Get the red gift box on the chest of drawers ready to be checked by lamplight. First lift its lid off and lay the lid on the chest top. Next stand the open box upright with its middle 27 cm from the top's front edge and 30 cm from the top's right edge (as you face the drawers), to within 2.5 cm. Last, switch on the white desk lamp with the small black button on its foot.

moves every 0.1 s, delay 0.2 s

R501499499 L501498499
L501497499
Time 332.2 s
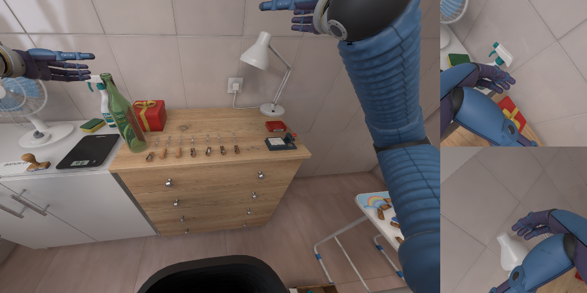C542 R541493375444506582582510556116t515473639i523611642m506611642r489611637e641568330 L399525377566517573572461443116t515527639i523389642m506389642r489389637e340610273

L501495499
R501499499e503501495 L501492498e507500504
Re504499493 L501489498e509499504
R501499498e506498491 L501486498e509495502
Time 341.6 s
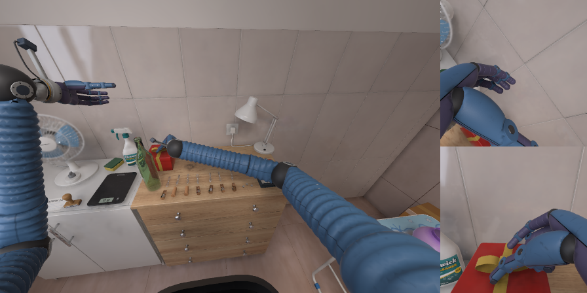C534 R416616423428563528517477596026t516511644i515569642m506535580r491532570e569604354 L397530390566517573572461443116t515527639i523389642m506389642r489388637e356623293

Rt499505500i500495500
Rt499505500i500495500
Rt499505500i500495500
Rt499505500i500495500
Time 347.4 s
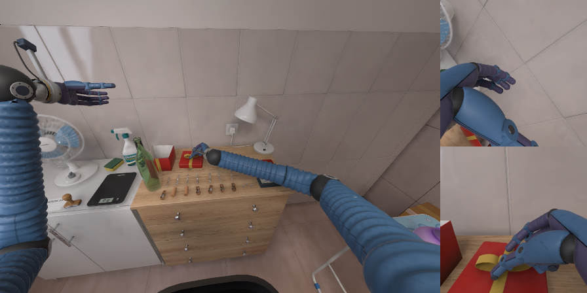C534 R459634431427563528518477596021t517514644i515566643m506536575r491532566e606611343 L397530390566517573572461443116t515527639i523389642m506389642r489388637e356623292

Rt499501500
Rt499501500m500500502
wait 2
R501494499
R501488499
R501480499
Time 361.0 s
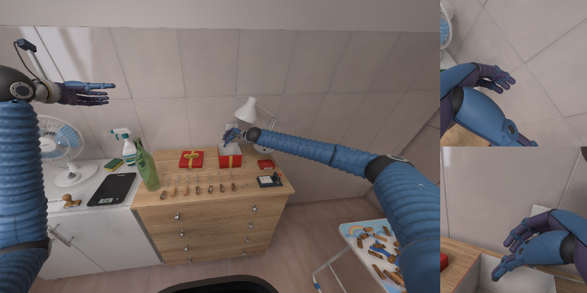C534 R510620444440577522499472596037t514515645i523568642m506567642r489568638e641580335 L397530390566517573572461443116t515527639i523389642m506389642r489388637e355623292

R524498455501508499500
R537500468501510499500
R547505487500511499500
R552506503500512500500e523499476
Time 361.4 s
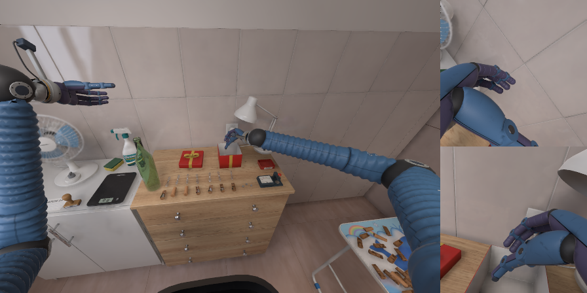C534 R513612426442577528507471595037t515515645i523568642m506567642r489568638e650580327 L397530390566517573572461443116t515527639i523389642m506389642r489388637e355623292

R554505511501512499500e521495478
R554505512501512499500e518497479
R553504511501512499500e516498480
R553505511501512499500e514498482
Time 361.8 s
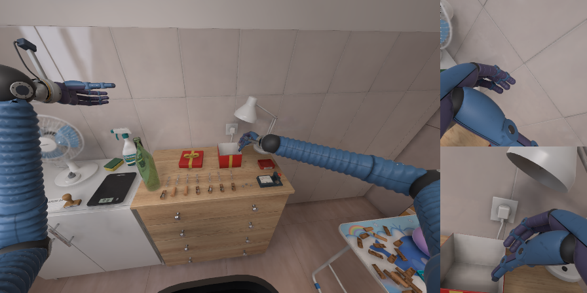C534 R535615425449577538523470592037t515515645i523568642m506567642r489569638e660580315 L397530390566517573572461443116t515527639i523389642m506389642r489388637e355623293

R553505511501512499500e511500484
R553505512501513499500e511499485
R551505511501513499500e509498487
R547504511501511499500e507499489
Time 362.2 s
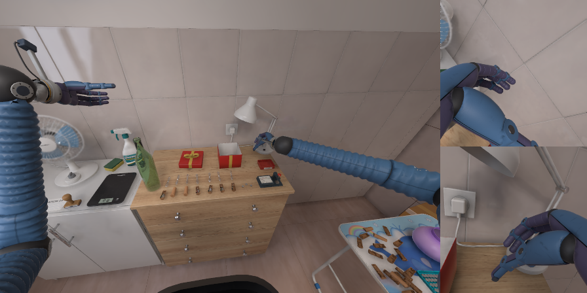C534 R558617431457577547539468587037t515515645i523568642m506567642r489569638e667579307 L397530390566517573572461443116t515527639i523389642m506389642r489388637e355623293

R541502510501510499500e506498491
R534502507501508499500 L499499498
R525502505500506499500
R517501503500504500500
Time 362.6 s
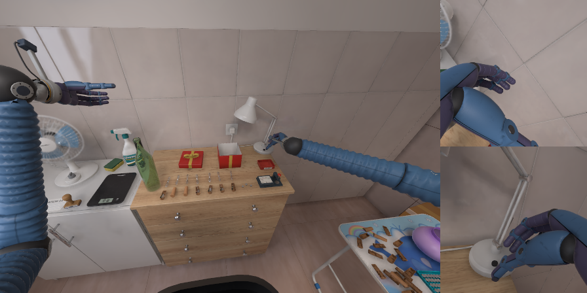C534 R577620436465577554551467579037t515515645i523568642m506567642r489569638e671578301 L397530390566517573572461443116t515527639i523389642m506389642r489388637e355623292

R508499501
hold
R499497499500501499500
hold
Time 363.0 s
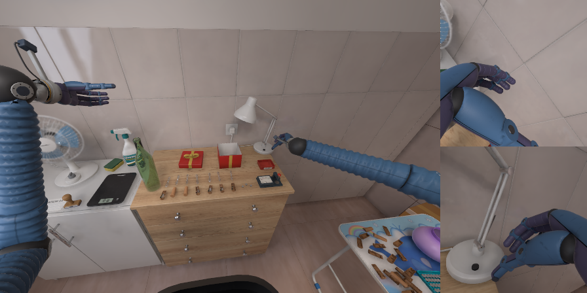C534 R588621438470577557557467575037t515515645i523568642m506567642r489569638e672577298 L397530390566517573572461443116t515527639i523389642m506389642r489388637e355623292

R498498499
Rt501500500
Rt519510500i501515502m500506502r500501500
Rt550534491i503545499m500531507r499516504
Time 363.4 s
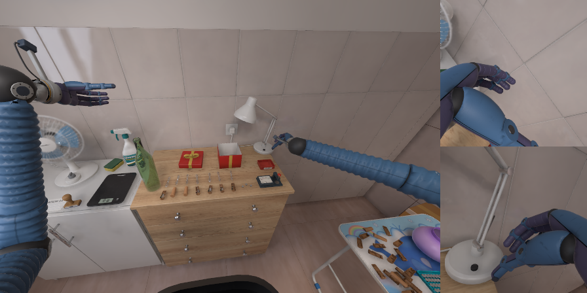C534 R588621438471577557558467575037t515515645i523568642m506567642r489569638e672578299 L397530390566517573572461443116t515527639i523389642m506389642r489388637e355623292

Rt560560471i504574482m499565502r497544503
Rt537575452i502567472m498583481r495569491
Rt499568450m498559476r494564478
Rt484541469r496543474
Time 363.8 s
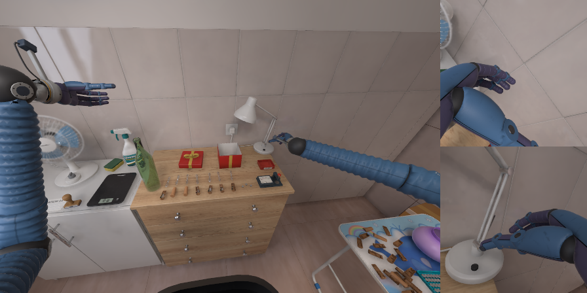C534 R588621438471577557558467575046t568550634i526618640m506605650r488590643e672578299 L397530390566517573572461443116t515527639i523389642m506389642r489388637e355623292

Rt488515490i500507493m499512489r498513490
Rt497499502i496492508m499497502r500499500
Rt497484512i489455529m499450522r501472517
Rt487467515i488412532m500389506r505409513
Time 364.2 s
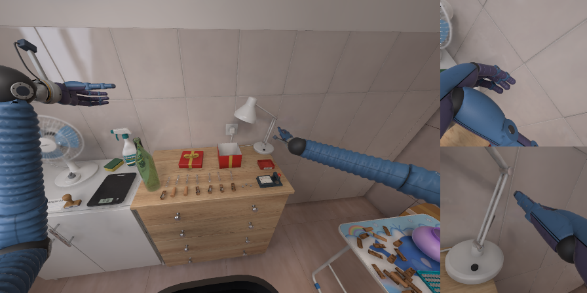C534 R588621438471577557558467575029t568617585i527657615m504665625r482657618e672578299 L397530390566517573572461443116t515527639i523389642m506389642r489388637e355623292

Rt473453509i495405514m502386456r508385467
Rt461450495i500437498m503432435r507418434
Rt470464491r504474444
Rt484480494i500492497m501498486r501498478
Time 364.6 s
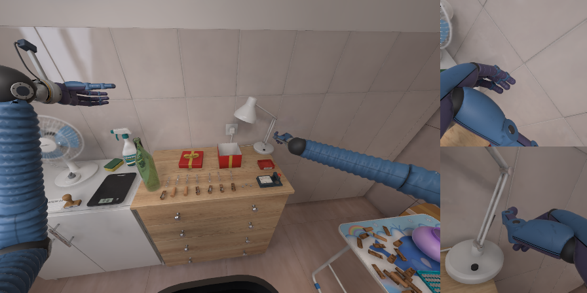C534 R588621438471577557558467575000t553584600i514570649m504553625r488557628e672578299 L397530390566517573572461443116t515527639i523389642m506389642r489388637e355623292

Rt495493497r500500494
R499499500i500498499m500500498r500500498
R495503506m500500499
R490507513501500500500
